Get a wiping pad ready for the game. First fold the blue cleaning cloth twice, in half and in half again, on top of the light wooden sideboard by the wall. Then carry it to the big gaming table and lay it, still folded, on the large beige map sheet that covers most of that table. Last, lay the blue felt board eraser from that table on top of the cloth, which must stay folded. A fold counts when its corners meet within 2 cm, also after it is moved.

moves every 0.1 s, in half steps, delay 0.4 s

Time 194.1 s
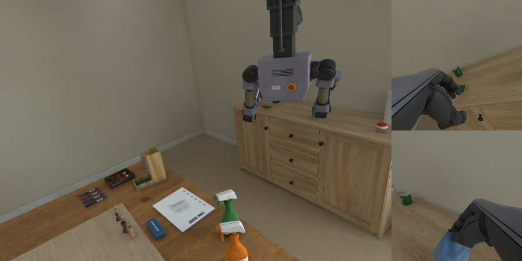C523 R733660742464585539568495573000t514539625i521551626m505547624r488543556l472540551e689665653 L620659776518598513453520414035t515478624i523428625m505428625r489460566l473462559e574670694

hold
hold
hold
hold
hold
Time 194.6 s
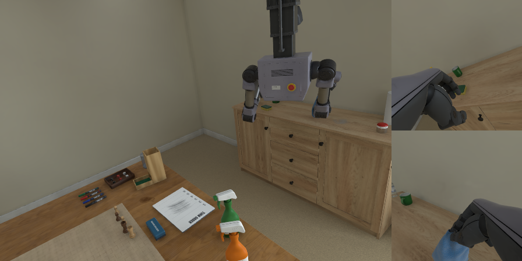C523 R733660742464585539568495573000t514539625i521551626m505547624r488543556l472540551e689665653 L620659776518598513453520414035t515478624i523428625m505428625r489460566l473462559e574670694

hold
hold
hold
hold
hold
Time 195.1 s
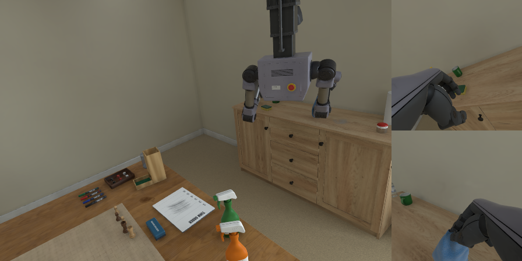C523 R733660742464585539568495573000t514539625i521551626m505547624r488543556l472540551e689665653 L620659776518598513453520414035t515478624i523428625m505428625r489460566l473462559e574670694

hold
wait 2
R493484509500488496500 L525508510496510496500t500502500i500497500m500498500
R486468519501474492500 L551518520493520489500i500498500
R486458525501468490500 L568522530491528487500t501505500i500495500m500495500
R484460523501468492500 L572526530491530485500t501502500i500499500m500499500
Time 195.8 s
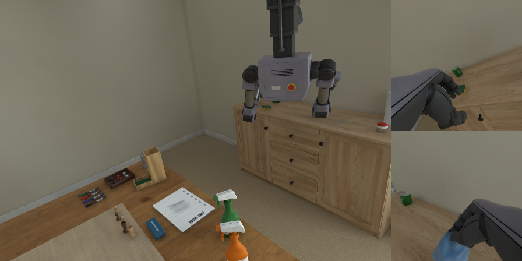C523 R733660742464585539568495573000t514539625i521551626m505547624r488543556l472540551e689665653 L620659776518598513453520414035t515478624i523428625m505428625r489460566l473462559e574670694

R484466523499468492500 L574526530491530485500t500504500i500496500m500496500
R482468523501468492500 L576528530489532485500t500501500i500499500m500499500
R482468527503468492500 L578528533489532483500t500505500i500495500m500495500
R480474526503468492500 L578528533489532483500t500501500i500499500m500499500
R478480524505468492500 L578528531489532485500t500504500i500496500m500496500
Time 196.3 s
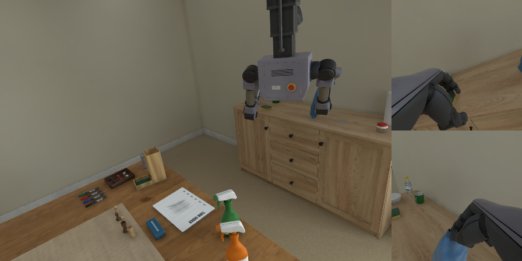C523 R729652746462587532550490586000t514539625i521551626m505547624r488543556l472540551e694661659 L633664781527596502440519422043t515482624i523424625m505424625r489460566l473462559e579668700

R480484524507468493500 L574526530491530485500t500501500i500499500m500499500
R480488526507468493500 L562522525493524487500t500505500i500495500m500496500
R478490526507468493500 L547516518495518490500t500507500i501493500m500493500
R476492526506468495500 L523508510t500509500i501491500m500491500
R476492526506468495500 L508502505500502498500m500494500
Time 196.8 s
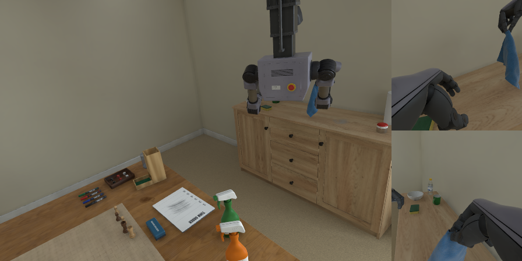C523 R724645752462590522522486596000t514540625i521551626m505547624r488543556l472540551e698654668 L654671788538591483422521441049t515485624i523421625m505421625r489460566l473462559e589662713

R478492526509468493500 L500500500i500497500
R478492528509470493500 L500500500500500500500
R478494526507470493500
R480494524506472495500
R487494515504484496500m500487492
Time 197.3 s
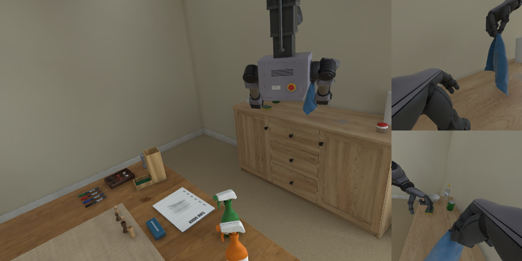C523 R718643759462591516492480598000t514540625i521551626m505547624r488543556l472540551e700648674 L664675792541587473416525451068t515495624i524411625m505411625r489460566l473462559e595656721

hold
hold
R502502500500500500500
hold
R500500500
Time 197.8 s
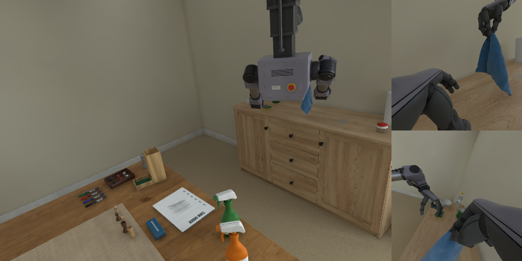C523 R713641765464592512467475591000t514540625i521551626m505546624r488543556l472540551e701642680 L664675792541587474416525451070t515496624i524411625m505411625r489460566l473462559e595655721

hold
hold
hold
hold
hold
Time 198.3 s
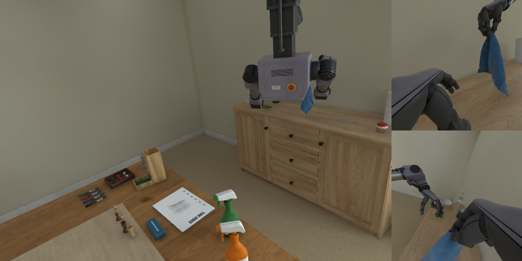C523 R713641765464593512467475591000t514540625i521551626m505546624r488543556l472540551e701642680 L664675792541587473416525451070t515496624i524411625m505411625r489460566l473462559e595656721

hold
hold
hold
hold
hold
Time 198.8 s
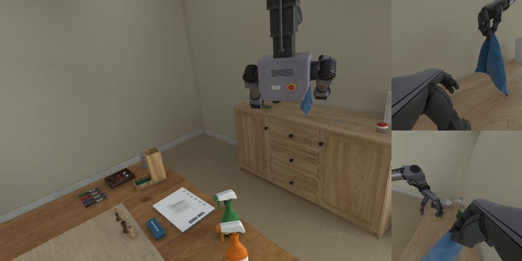C523 R713641765464593512467475591000t514540625i521551626m505546624r488543556l472540551e701642680 L664675792541587473416525451070t515496624i524411625m505411625r489460566l473462559e595656721

hold
hold
hold
hold
hold
